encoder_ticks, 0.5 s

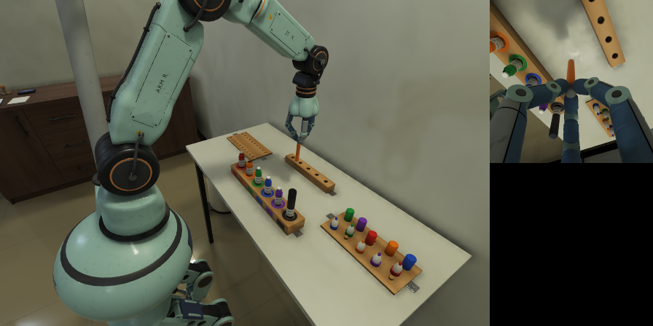R joints -2 20 95 0 56 62, 492 16 214, 0 0 -100, 50 -87 0, 7, tips 0 -12 145, 9 5 146, -11 6 146. Torso joints 252. Base. Camera -7 -508 609, 39 72 -58, 87 -49 -2
2028,2274,3125,2046,2689,2752,7,0,-12,145,9,5,146,-11,6,146,252,0,0,2048

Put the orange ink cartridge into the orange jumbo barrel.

1898,2140,3345,2023,2610,2895,0,0,-1,140,-6,-3,136,4,-2,137,252,0,0,2048
